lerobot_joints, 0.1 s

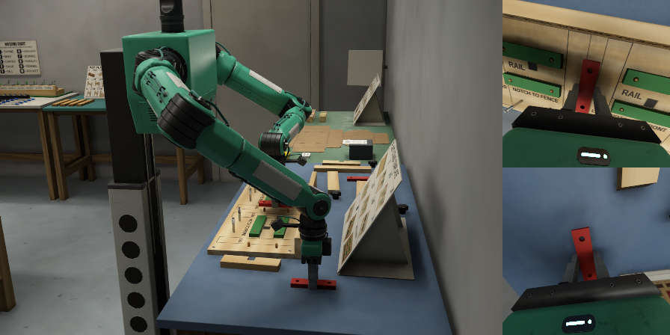R joints 77 62 -117 92 -100 52 34, 524 -453 14, 1 0 -100, 0 100 0, 28. L joints 57 15 -97 110 56 -97 98, 366 1 55, 0 18 -98, 0 -98 -18, 29. Torso joints 797. Base. Camera 617 -1684 681, -18 94 -29, 98 18 -3
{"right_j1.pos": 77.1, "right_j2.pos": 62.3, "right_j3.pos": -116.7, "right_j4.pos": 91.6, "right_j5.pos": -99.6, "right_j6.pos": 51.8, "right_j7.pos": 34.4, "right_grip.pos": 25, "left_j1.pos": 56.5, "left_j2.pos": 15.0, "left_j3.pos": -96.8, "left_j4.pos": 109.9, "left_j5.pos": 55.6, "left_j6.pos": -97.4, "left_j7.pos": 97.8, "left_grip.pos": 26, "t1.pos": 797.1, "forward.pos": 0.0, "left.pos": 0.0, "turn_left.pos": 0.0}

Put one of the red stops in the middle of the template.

{"right_j1.pos": 77.1, "right_j2.pos": 62.3, "right_j3.pos": -116.7, "right_j4.pos": 91.6, "right_j5.pos": -99.5, "right_j6.pos": 51.8, "right_j7.pos": 34.4, "right_grip.pos": 13, "left_j1.pos": 56.4, "left_j2.pos": 14.7, "left_j3.pos": -96.9, "left_j4.pos": 109.3, "left_j5.pos": 55.4, "left_j6.pos": -97.2, "left_j7.pos": 97.5, "left_grip.pos": 13, "t1.pos": 797.1, "forward.pos": 0.0, "left.pos": 0.1, "turn_left.pos": 0.0}
